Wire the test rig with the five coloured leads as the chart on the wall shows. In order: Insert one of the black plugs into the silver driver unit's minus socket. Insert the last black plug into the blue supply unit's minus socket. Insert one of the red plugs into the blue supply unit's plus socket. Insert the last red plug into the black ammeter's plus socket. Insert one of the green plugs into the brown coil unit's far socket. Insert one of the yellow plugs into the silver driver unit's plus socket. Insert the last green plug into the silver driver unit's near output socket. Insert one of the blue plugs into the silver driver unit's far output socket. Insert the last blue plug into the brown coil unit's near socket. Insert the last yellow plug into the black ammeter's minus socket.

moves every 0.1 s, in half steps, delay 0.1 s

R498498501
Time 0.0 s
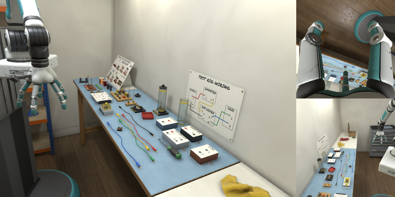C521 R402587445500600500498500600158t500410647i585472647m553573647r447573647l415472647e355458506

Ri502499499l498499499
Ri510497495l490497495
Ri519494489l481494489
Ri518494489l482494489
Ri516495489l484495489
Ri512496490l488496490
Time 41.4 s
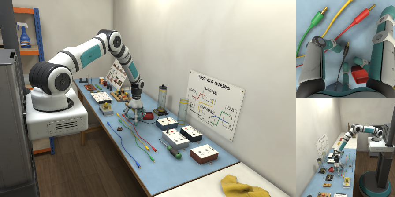C521 R487664573497600499590503543043t500470633i609465633m517524633r482524633l387464629e454530510

R500458497500478500500
R502460499502456499500
R502470496500438497500i504499496
R502476496500432497500
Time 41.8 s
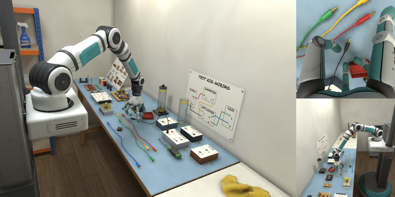C521 R487658573497600499580503560044t500470633i608465633m517524633r482524633l387464629e453525508

R502478496500432497500
R502480496499432498500
R502482493499432498500
R504482492499432498500
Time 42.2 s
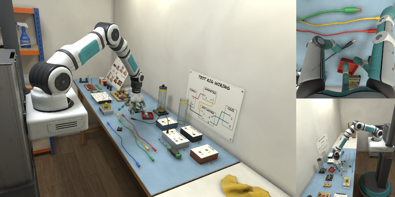C521 R488653573500600498539502592044t500470633i609465633m517524633r482524633l387464629e452521507

R505480493499432498500
R505482493497432497500
R506484492496432498500
R506484492497432500500
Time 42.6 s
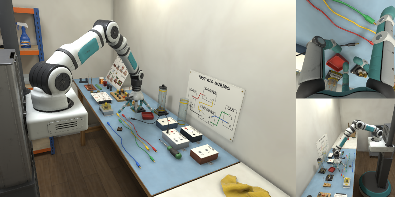C521 R489649572503600497488503599044t500470633i609465633m517524633r482524633l387464629e451518506

R508484491497432500500
R511488488496432498500
R511494488496432498500
R509508489496432498500
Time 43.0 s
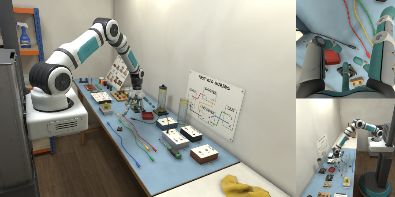C521 R491647570505600497439506579044t500470633i608465633m517524633r482524633l387464629e451516505

R506522492496440498500
R503534495497466500500
R502536496
R500520497500498500500
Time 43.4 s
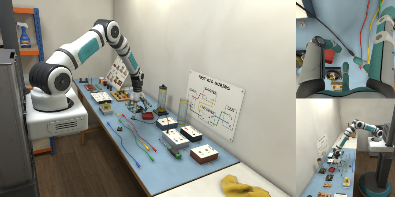C521 R493651569507600496413508548044t500470633i608465633m517524633r482524633l387464629e452519506

hold
hold
hold
R498506504500492500500t500501500
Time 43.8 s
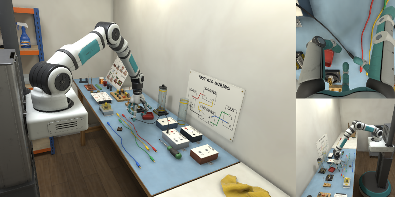C521 R493654569507600496412508547044t500470633i608465633m517524633r482524633l387464629e453521507

R496514508500482500500t500504499m499498499r501498499l501500500
R496516508502476499500t500502500m499499500r501499500l500500499
R496516508502472499500t500503499m498498499r502498499l501500500
R496516508500470500500t500499500i502499498m500499500r501499500l499499499
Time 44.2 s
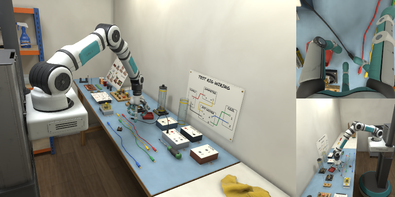C521 R493657571508600497407508537040t500473632i608465633m517523632r483523632l389464630e453523508

R498516507500470500500
R498518504502470499500t500499501
R497520503502472499500
R497522500500480500500i504499496
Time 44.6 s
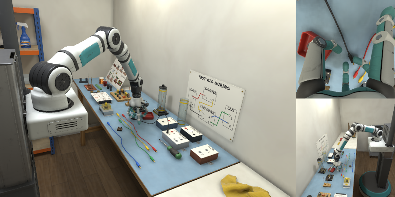C521 R493661573509600499401509514039t500472632i608465634m517522632r484523632l387463629e453526509

R500524500500490500500
R500520500502496499500i503499498
R500514497
R499506496i504499496
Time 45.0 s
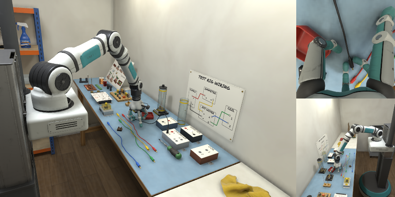C521 R492667573509600500400509504039t500472633i608465633m517522632r484523632l387463629e454530511

Rr499500501
Ri503499497m500501502
Rt500502500m499501502r500500502
Rt500505500m497498501r502497501
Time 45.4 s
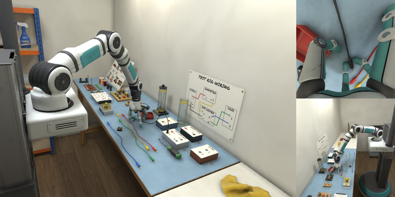C521 R492667573509600500400509504039t500472633i612464629m517522631r484522631l387463629e454531511

Rt500505500
Rt500505500m497497501r503497501
Rt500504500m498497501r502497501
Rt500504500m498497501r502497501
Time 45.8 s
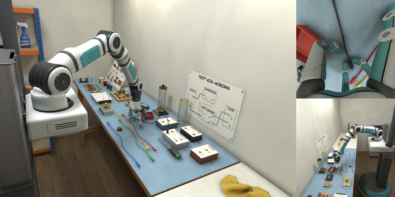C521 R492667573509600500400509504030t500478633i613464629m514519631r486519632l387463629e454531511

Rt500504500m498497501r502497501
Rt500505500m501502501r503497501
Rt500505500r503497501
Rt500505500m501503501r503497501
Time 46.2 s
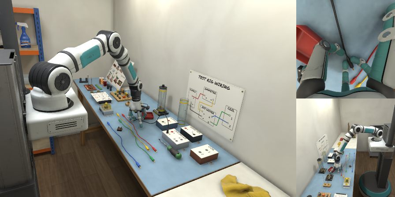C521 R492667573509600501400509504022t500483633i613464629m513517632r488516632l387463629e454531511

Rt500505500r503497501
Rt500505500r503497501
Rt500505500r503497501
Rt500505499r503497500
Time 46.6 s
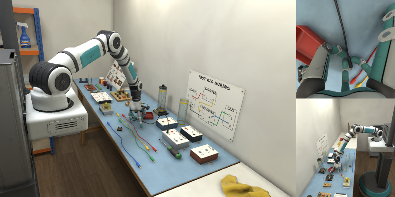C521 R492667574509600501400509504016t500489633i613464629m514518631r490512632l387463629e454531511

Rt500505500r504497500
Rt500504500r504497500
Rr504497500
Rr504497500
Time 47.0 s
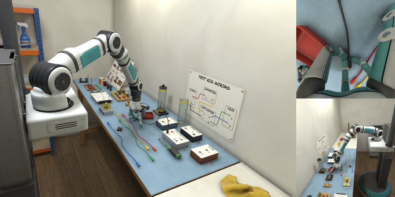C521 R492667574509600501400509504010t500495633i613464629m514518631r492508632l387463629e454531511

Rt500501500r504497500
Rr504497501
Rr505496501
Rt500502498m499500500r502500499
Rt500506495i496501504m497497498r504498496l504502503
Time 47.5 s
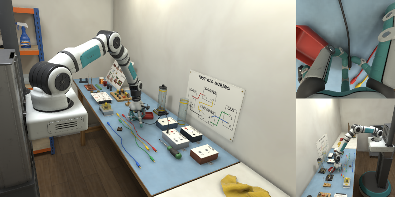C521 R492667574509600501400509504008t500495634i613464629m515518632r494505634l387463629e454531511

Rt500509492i494502505m495495496r505496493l506502505
Rt500509492m494494496r506494493l506502505
R499496496i494502505m495495497l506502505
R499490496i494502505l506502505
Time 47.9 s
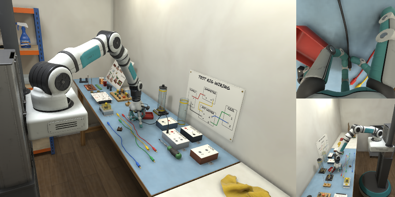C521 R492668573509600500400509504005t500497632i607465634m513516630r493506631l393465633e454531511

R500482497i494502505l506502504
R500476497i494502504l506502504
R499470496i494502504l506502504
R499468498i493502504l506502504
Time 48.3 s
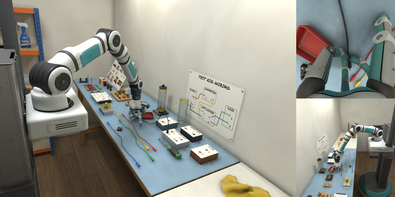C521 R492664573509600500401509504005t500497632i600467639m513515630r493506631l400467638e453528510

R499478498i493502504l506502504
Rt500508493i494502503l507502504
Ri495502503l507502503
Rt500506495i495501502r506495496l506502503
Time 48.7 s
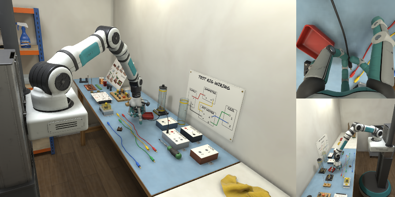C521 R492661573509600500401509504004t500497631i593470643m512514630r493506631l406469643e453525509

Rt500505496i496501502m498500499r505496497
Rt500504497m499501500r505497498
Rt500503497r504497498
Rt500504496r505496497
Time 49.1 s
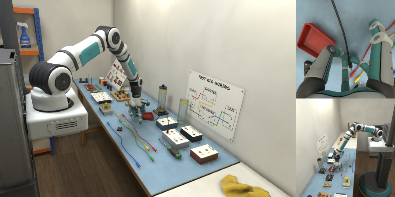C521 R492661573509600500401509504005t500497632i589471645m513515630r494506632l411471645e453525509

Rt500505495m497499499r505496496
Rt500506494m497498498r505495495
R500490497t500509492i501500499m496496496r507493493l499500499
R500470497499500498500t500512488m493493494r509490490l498500499
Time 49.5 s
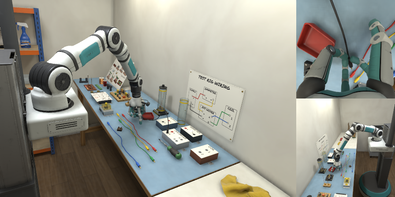C521 R492660573509600500401509504005t500497632i589471645m512515631r494506632l411471645e453525509

R500446497498500494500t500513488l499500500
R500422497496500485500
R506406492494500477500t500510491m495496496r508491492
R521408485491500471500t500507494i502499499m497498498r506493495l499499499
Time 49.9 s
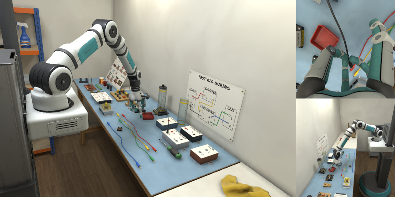C521 R493647573517599498402517504002t500498631i590471645m511513630r494506631l410471645e450518507

R540422477489502468500t500505496i505498498m498500499r505495497l495498497
R557448468487502466500t500502498i508497496m500502500r504497498l492497496
R567470465489500465500i510497495m499502500r504497498l490497494
R570486462489500465500i509497494m499502500l491497494
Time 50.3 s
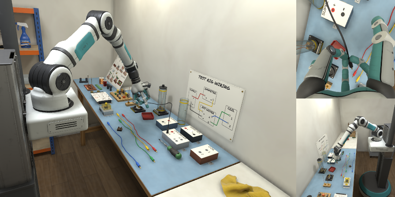C521 R504632567540591490409541502004t500497632i595469642m512514631r494507632l404469642e445509503

R570494459488502463500i507498495l493498495
R572498458488502463500i505499496l494498496
R575498458489500465500
R578498456489500465500i502499498
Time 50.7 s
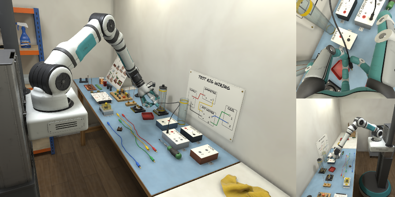C521 R521631559563576482423563498005t500497633i604466636m512516631r494507633l396466636e448512504

R581504453489500465500
R584518454490500469500i501499499
R575534458492500475500i501500500
R552552469494500484500
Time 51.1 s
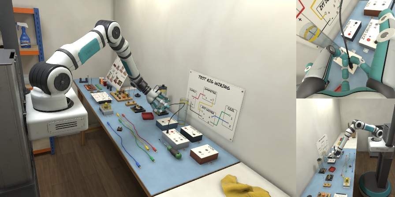C521 R539633550579558477440579493005t500497633i605466635m512516631r494507633l395466635e454519505

R529560481498500491500
R509548489499500496500
R501530494
hold
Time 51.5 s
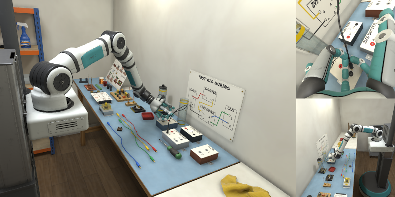C521 R545644547582552476445583491005t500497633i606466635m512516631r494507633l395466635e459530507

hold
hold
hold
hold
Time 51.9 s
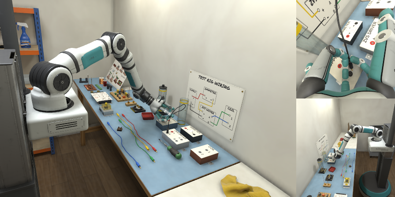C521 R545645546582552476445583491005t500497633i606466635m512516631r494507633l395466635e460532508

R496502498509506498500
R492504499517510496500
R490504501519510495500t500504497
R490502501516510494500i499500500m499499499r504496497
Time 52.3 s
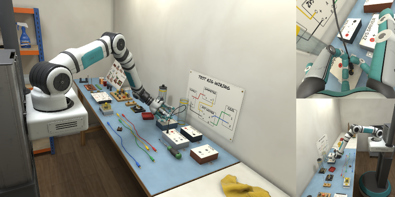C521 R544645547582552476446584500005t500497633i606466635m512516631r494507633l395466635e459532508

R496506501510506497500t500505496i499500501l501500501
R501510502i498501501m498498498r505495496l502501501
R503510500t500506495i498501502l503501502
R500506500500500503500i497501502
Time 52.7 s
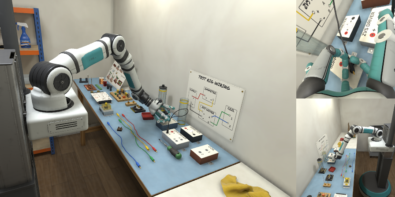C521 R544648548582552477448585508005t500497633i604466636m512515630r494507633l396466637e459534509

R493498501499496508500t500507494i498501502m498498499r505494495l502501501
R487492503497492515500i497501502m497497498r506494494l502501502
R488490505497490521500t500508493i497501502r506493494l503501502
R492494506496490527500
